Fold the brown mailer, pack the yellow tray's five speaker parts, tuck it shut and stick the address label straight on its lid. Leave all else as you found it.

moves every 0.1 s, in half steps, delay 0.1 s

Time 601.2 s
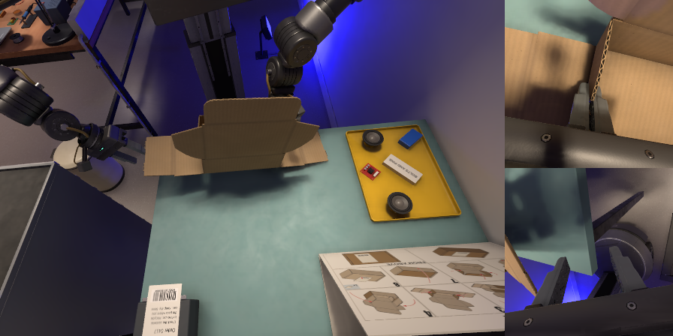C560 R402654349549587508414550486052e326560377 L506655353488589456403479484003e563556400

R508500501
R520500503
R525488504
R518466504
R512452504 L501502502500500500500
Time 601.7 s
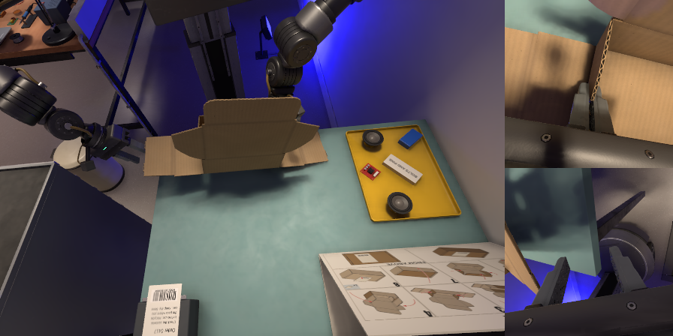C560 R406653350549587508414550486052e328559376 L506655353488589456403479484003e563556400

R511456502 L500506503499500496500
R514468502 L498510501501500492500
R520478503500498497500 L497516500502500489500
R525488504 L499518498502500486500
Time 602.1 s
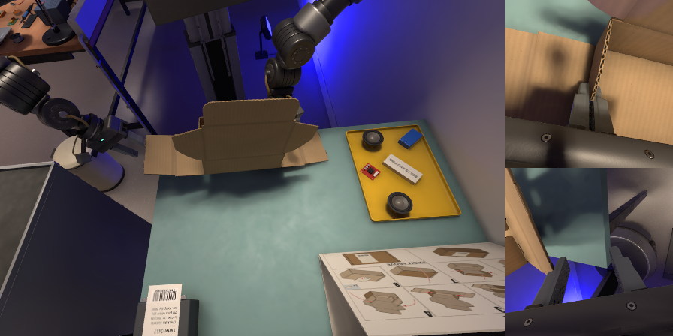C560 R408645350549587508414550486052e327557376 L506657353491589456403483484003e559557398

R530494504502500496500 L499520498501500484500
R536496506501500492500 L498518501503500483500
R540498508502500486500 L498518501503500483500
R546498509503500483500 L497516500502500486500
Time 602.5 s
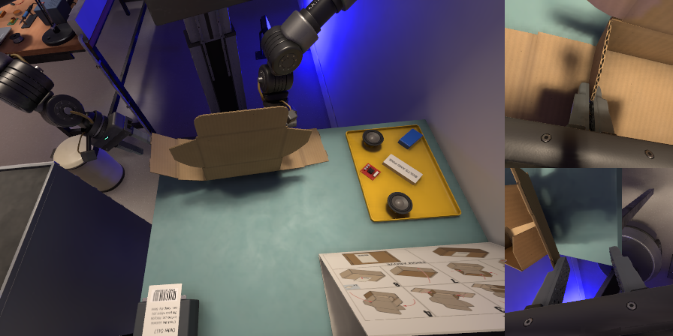C560 R414644351553584509417554486052e329558374 L506661353500591458402492484003e552559395

R547496508503500483500 L497514500502500489500e462500485
R556496510501500484500 L497512500501500492500e469500488
R564500511503500483500
R571508514503500483500 L500504500
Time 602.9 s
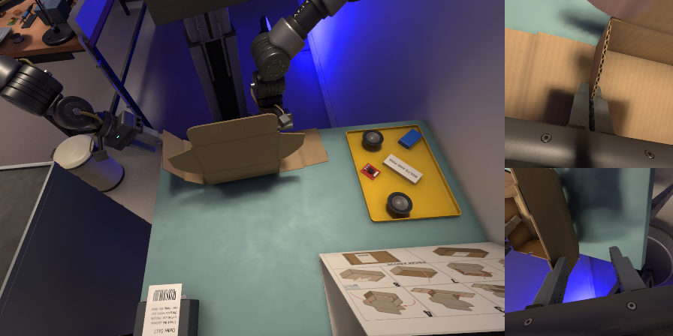C560 R424643353562578510423562487052e332561371 L505663353507591459401500484003e546559393

R571514514503500483500
R567520511503500483500
R561524510503500483500 L500504500
R557524508502500486500e531528481
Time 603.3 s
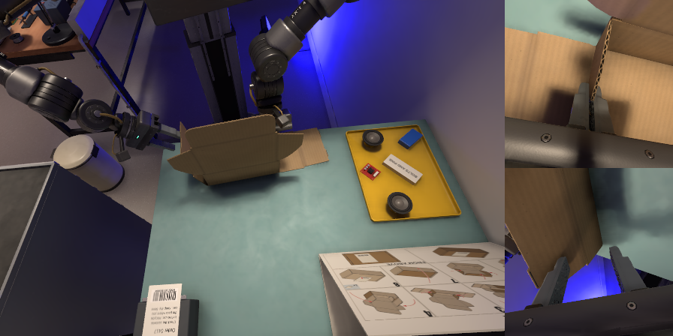C560 R437646355570570512431571489052e338568367 L505663353507591459401500484003e546559393

R559518510
R556512510498500504500
R550512509497500517500
R541508506495500521500
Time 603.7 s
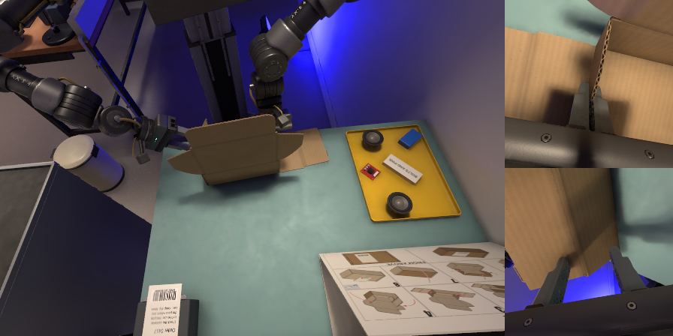C560 R448650357572569512432573489051e347570362 L506663353506591459401500484003e547559393

R525504504498500514500
hold
R499502498
hold
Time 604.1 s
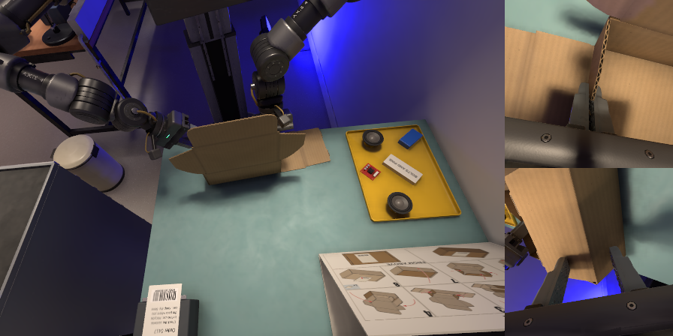C560 R452650358566574511427567488053e351569359 L506663353506591459401500484003e547559393

R502502499499500506500
R511506505497502527500
R517508507493502549500
R516514506489502564500e652432444
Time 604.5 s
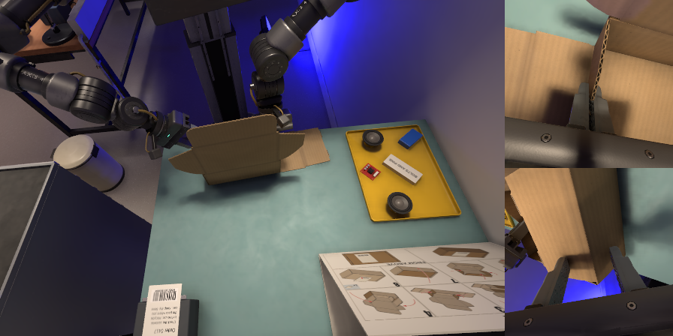C560 R453651358559580510421560488052e360565355 L505663353507591459401500484003e547559393

R508518501489500567500e672430456
R497526500489500567500
R490532497490500561500
R482534496491500546500
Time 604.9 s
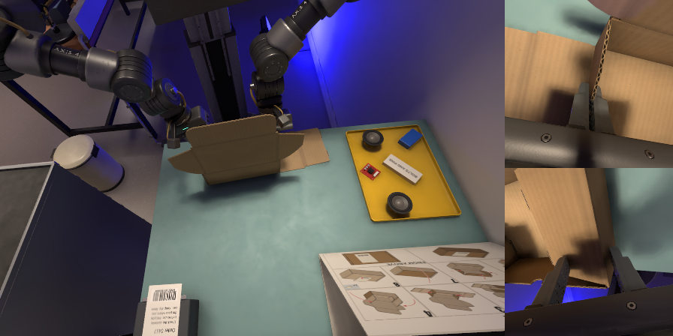C560 R454654359520598504403521485053e391554349 L506663353506591459401500484003e546559393

R478534493495500531500
R474532494497500520500
R475526493
R485516496499500506500
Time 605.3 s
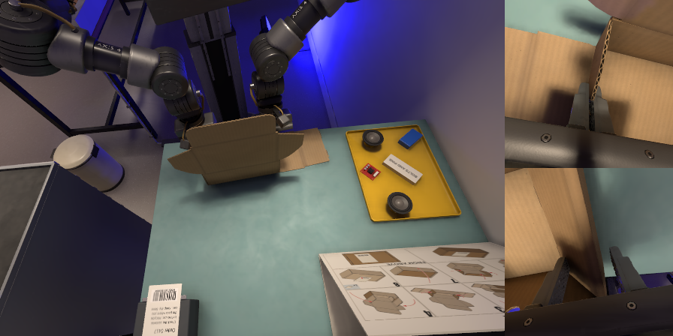C560 R451660358502600500401502485053e400556349 L505663353507591459401500484003e546559393

hold
hold
hold
R497500500500500500460
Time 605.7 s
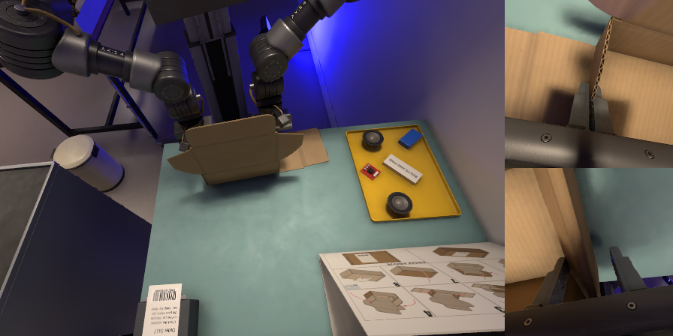C560 R450662358500600500401500485053e400557349 L505663353507591459401500484003e546559393

R494500499500500500460
R494498499500500500460
R497496500500500503461
R494496499500500503500
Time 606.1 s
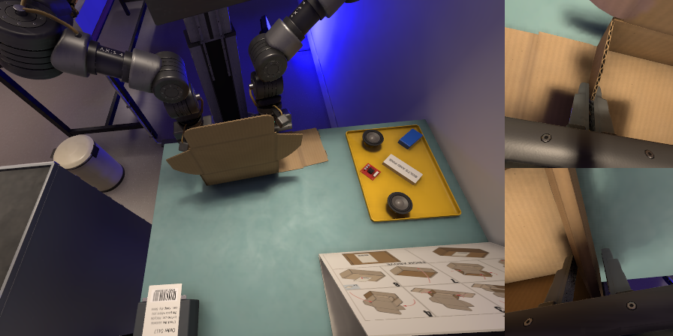C560 R449661358501600500401501484025e400556349 L505663353506591459401500484003e546559393

hold
R497500500
R497500500
hold
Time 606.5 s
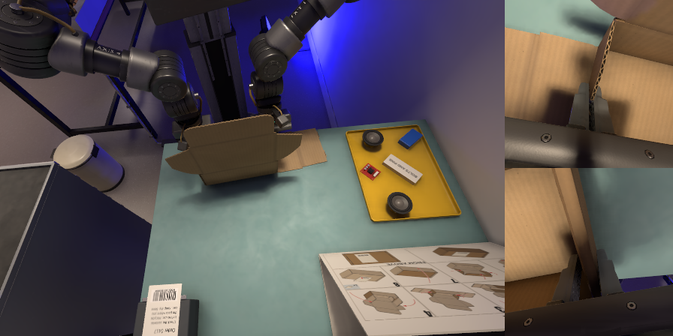C560 R449661358501600500401501484021e399556349 L505663353506591458401499484003e546559393

hold
hold
hold
hold
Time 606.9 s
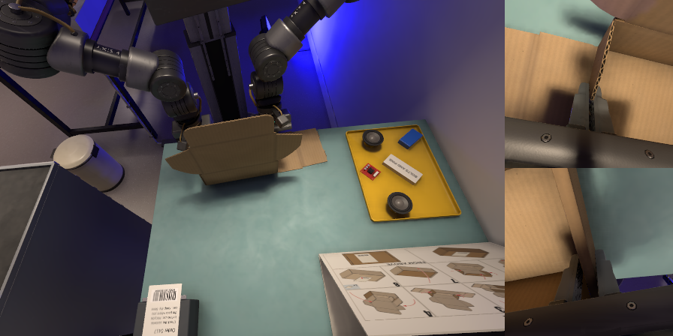C560 R449661358501600500401501484016e399556349 L505663353506591458401499484003e546559393

hold
hold
hold
R504502499500500500497
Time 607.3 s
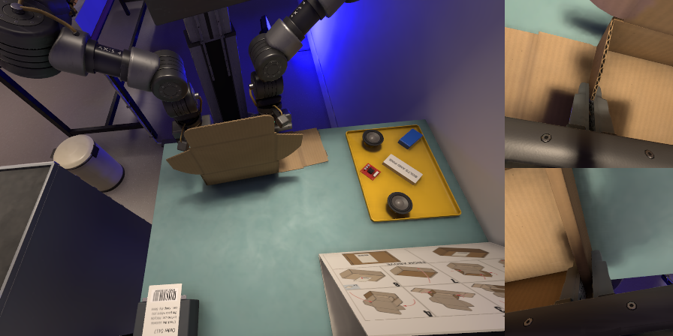C560 R448661358500600500401500485009e400556349 L505663353507591458401500484003e546559393

R506506498
R506508498
R506512498
R504516499
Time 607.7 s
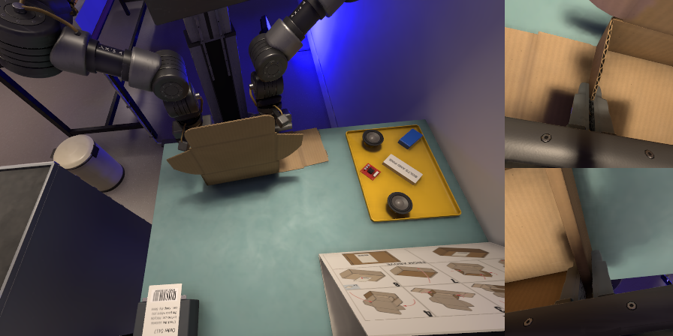C560 R449661358500600500401500484009e400556349 L505663353507591458401500484003e546559393

R504520499500500500505
hold
hold
R504504499
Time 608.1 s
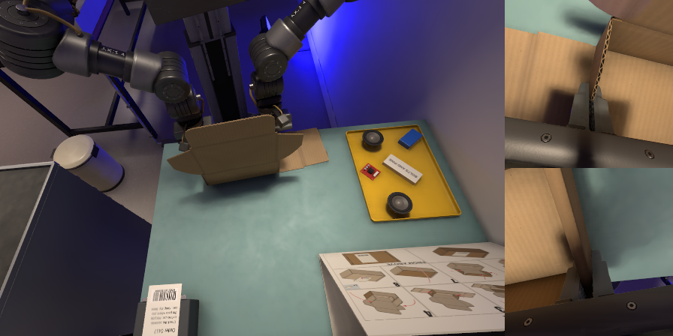C560 R449662358499600499401499484010e401557349 L505663353507591458401500484003e546559393

R503498500
R503496500
hold
hold
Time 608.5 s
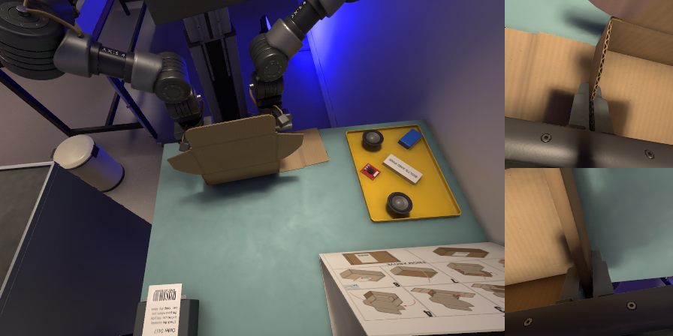C560 R449662357499600499401499484010e401557349 L505663353506591458401499484003e546559393

hold
L500500500500500500500
hold
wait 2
L500500500
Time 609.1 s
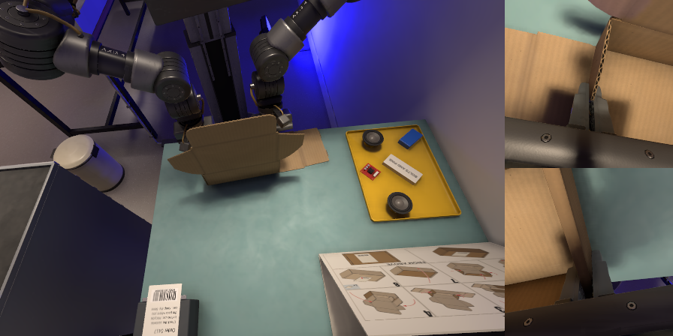C560 R449662358499600500401499484010e401557349 L505663353506591458401499484003e547559393

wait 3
R500500500502500499490 L500500500500500500540
L500500500500500500540
L500500500500500500540
R500500500 L500500500500500500540
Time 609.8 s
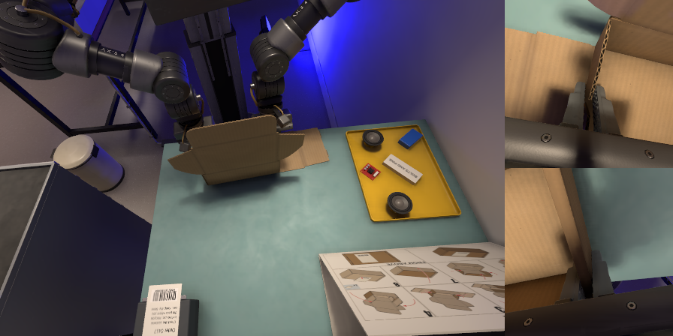C560 R449662357500600500401500484009e400557349 L505663353506591459401499484026e547559393

hold
hold
hold
L499484508499500498500
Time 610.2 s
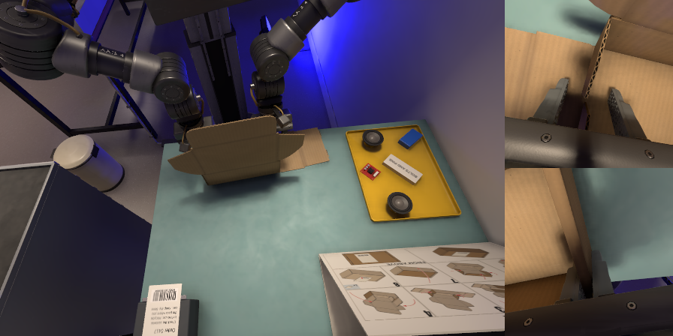C560 R449662357500600500401500484009e400557349 L505663353506591459401499484052e547559393

L497462520
L496432532
L498406546501500502500
L526412550510502510500
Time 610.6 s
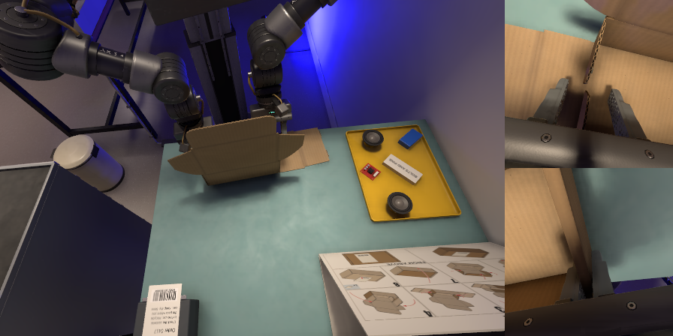C560 R449662357500600500401500484009e400557349 L505652358506591458401499484052e548550394

L568444547521506522500e627450565
R503496500499500498500 L600466542529508531500
R504492499499500496500 L611470536534510535500
R500486500500500490500 L604474529531510537500
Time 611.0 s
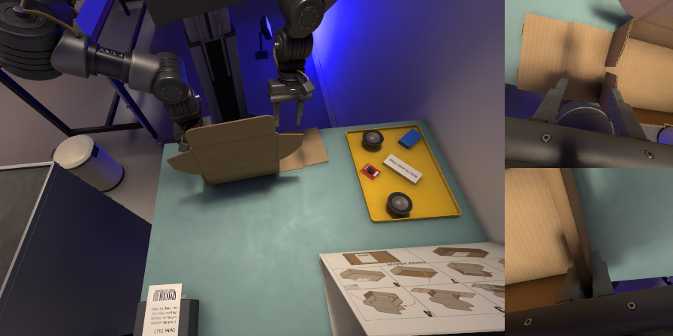C560 R450661357501600500401501484009e399557349 L521642367489596474402485487052e574542409

R493482500502502486500 L592484526523508540500
R493480500504502485500 L581496521517504542500
R494478499503500483500 L580502519514504544500
R499480498501500484500 L578508516511502539500e553532565
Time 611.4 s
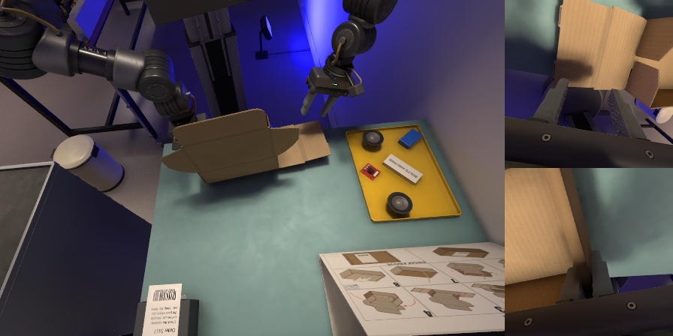C560 R448658357510599502402510485009e391555349 L537640371462592488409460488052e593548427

R500480500502500486500 L572516515508502531500e535528546
R500482500502500486500 L556524510506500518500e515520521
R497484500502500489500 L540536508504500502500e507522507
R496490498501500492500 L520548503e497524492
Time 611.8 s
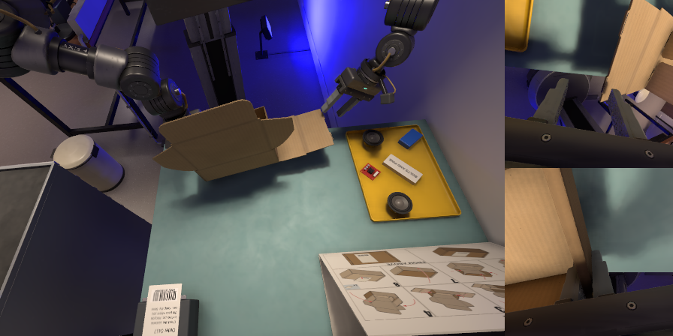C560 R448654357519598503403519485009e383555349 L549645373449586492415448486052e598552433

L507562503
L494554499
L479530495
L477492495
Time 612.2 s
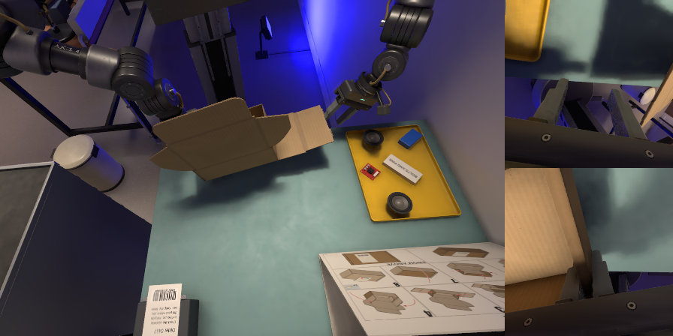C560 R448654357520598504403520485009e381555349 L549654373450586492415450486052e596558431

L479462498
R497502502498500501500 L487450499
R500506503498500504500 L487456499
R503512500499500508500 L484470499
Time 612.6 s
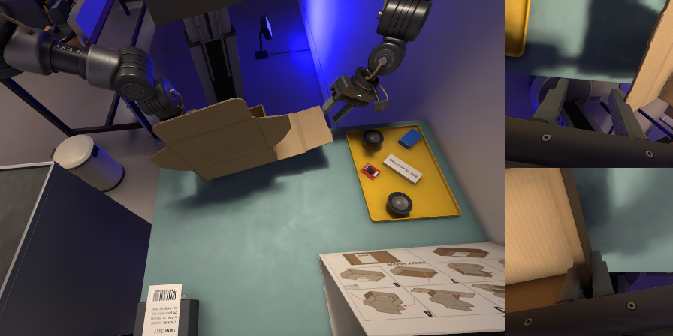C560 R448654357519598503403519485009e382555349 L545647373451587492415450486052e597554431

R504516499498500511500 L480478497
R504518499498500514500 L475488496500500503500
R503518500496500515500 L470494496499500506500
R503518500496500515500 L465496495499500508500
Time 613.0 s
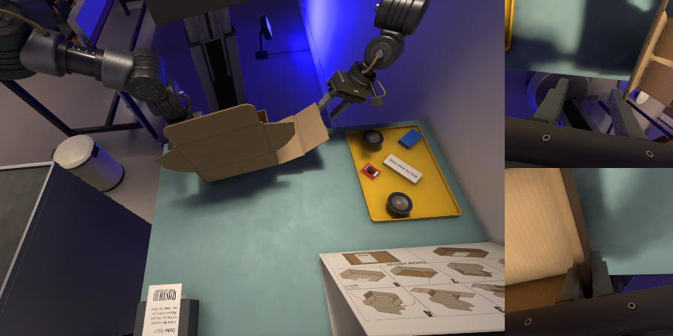C560 R449658357511599502402511485009e390556349 L541644372449586492415449486052e596553430

R503518500496500515500 L459498494498500514500
R503518500498500514500 L453498492497500517500
R503516500498500511500 L450498491497500517500
R507510503499498508500 L448496495497500517500
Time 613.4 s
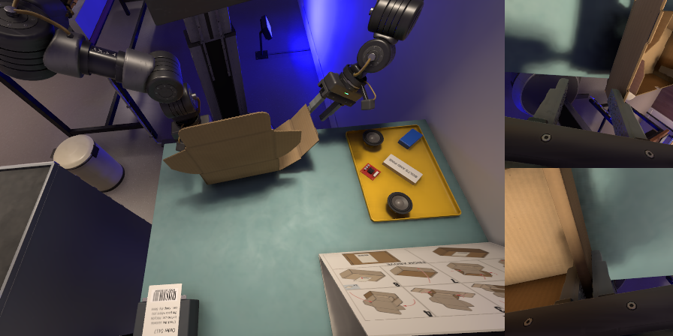C560 R449661357502600501401502485009e398557349 L532644371441580490421440487052e596557429

R512504504498496504500 L445498502497498517500e499518498
R520500508498494501500 L447504508497494517500e503526505
R527498510500494500500 L451512510497494517500
R530498511502492499500 L459520514497492517500
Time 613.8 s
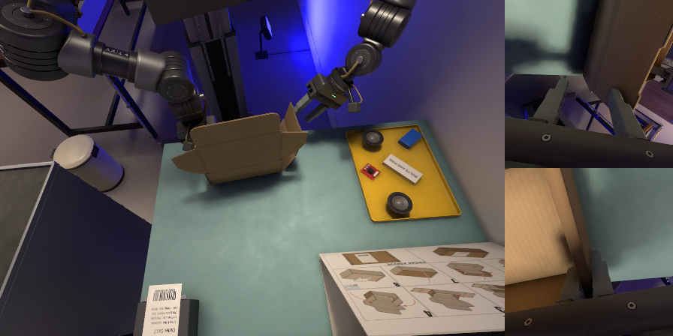C560 R452662359500600500402499482009e404558349 L522644372433573487428432486052e596562430

R533500509502492499500 L469524515497492517500
R534500510500492500500 L472522515496492512500
R535498512500492500500 L473516514497492507500
R534498513500492500500e536496506 L476512515501492494500
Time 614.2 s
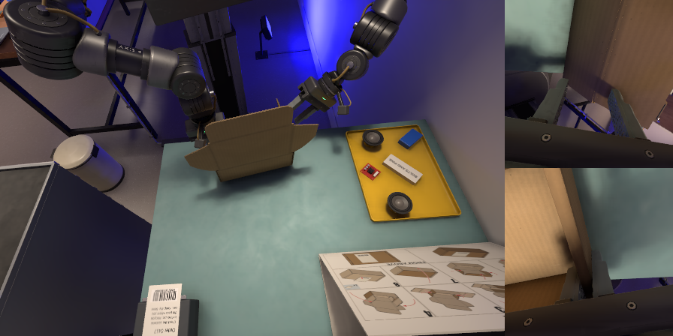C560 R459662360499600500403499477009e410558350 L516648374428567482435426484052e597569433

R535498512502490499500e536496506 L482512515504492482500e497498495
R536498509500492497500 L488512514510492466500e477466460
R534498510500492497500 L498514514516492450500e457444432
R530498508500494497500 L506514513520494439500e434424410
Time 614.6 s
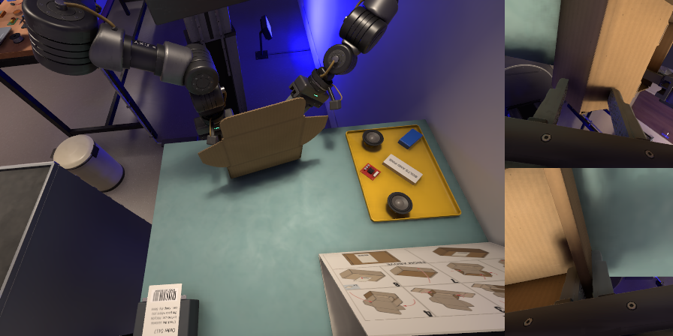C560 R465662362500600499404500471009e416558351 L514651377443580483423441476052e594564427

R525500507502494499500 L512516514521496433500
R516498506 L514522510521498436500
L515528507519498440500
R503498500 L515532504516500450500
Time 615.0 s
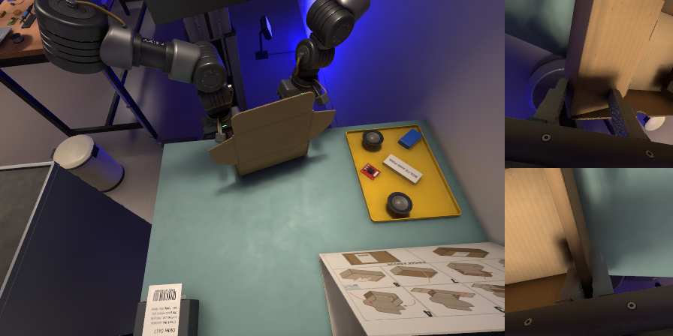C560 R469662363500600500405500469009e420558352 L516654380480598494407479469052e576554409

L521534505512500462500
L522534507507500475500
L522530507505500487500
R501500502500500500500 L516520506503500493500
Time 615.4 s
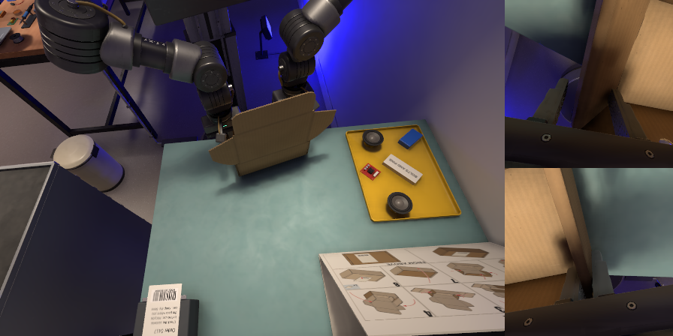C560 R469662363500600500405500469009e420558352 L520661380498600500405498468052e566555402

hold
hold
hold
L500500500499500498460
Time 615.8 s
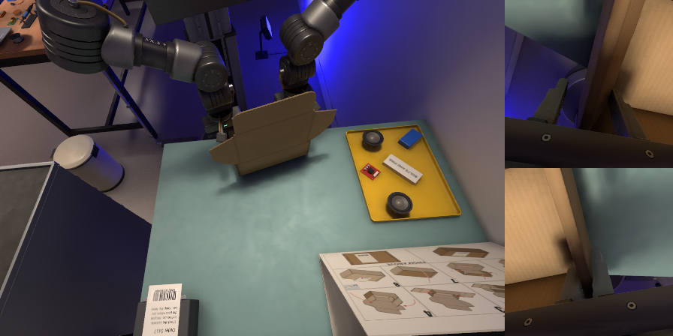C560 R469662363500600500405500469009e420558352 L521662381499600500405499468052e565555402

L500498500499500498460
L500498500499500498460
L500496500502500499460
L503496500502500499469
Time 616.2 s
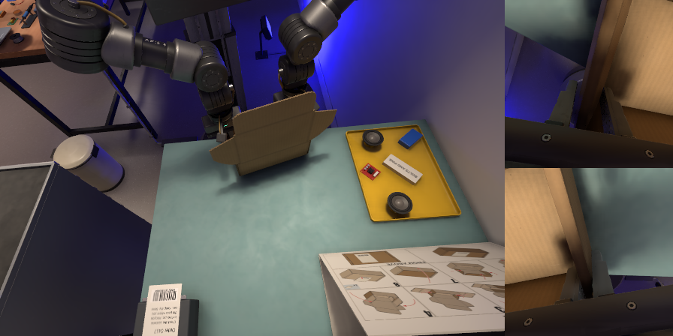C560 R469662364500600500405500469009e420558352 L520661381499600500405499468024e565555401

L506496501
hold
hold
R497498500
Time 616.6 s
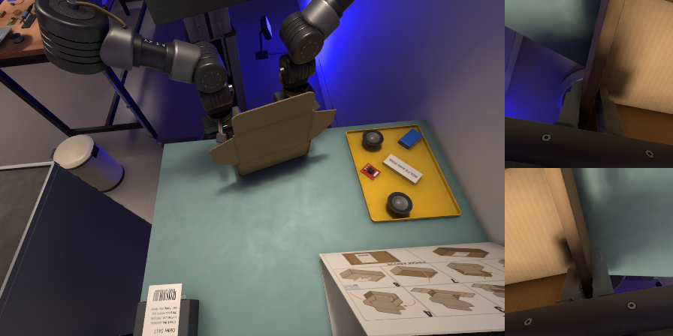C560 R469662363500600500405500469009e420558352 L520661381499600500405499469017e566555402

hold
hold
hold
L497504500502498499497
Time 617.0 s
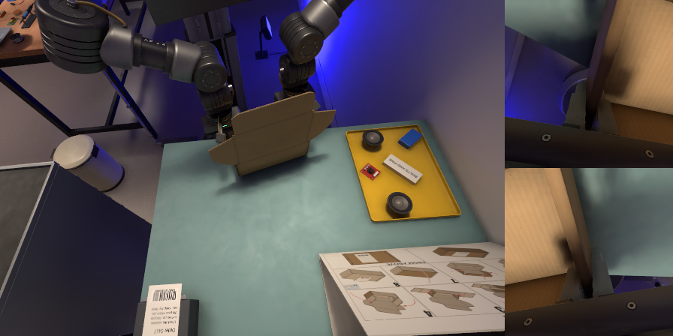C560 R469662363500600500405500469009e420558352 L521661381500600500405500469009e565555402

L498506501
L498510501
L498514501500500500500
L498518501500500500505
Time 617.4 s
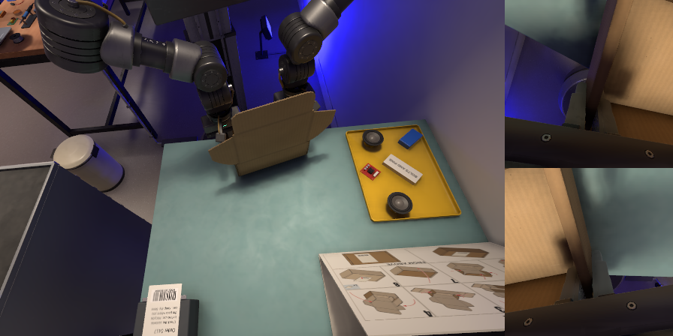C560 R468662363500600499405500469009e420558352 L521661381500600500405500468009e565555401

L498520501
hold
hold
L498504501
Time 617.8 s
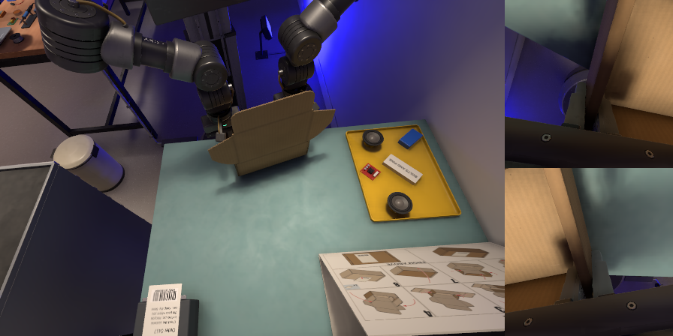C560 R468662363500600499405499469009e420558352 L521662381500600500405500469010e565556401

L498498501
L498496501
hold
hold
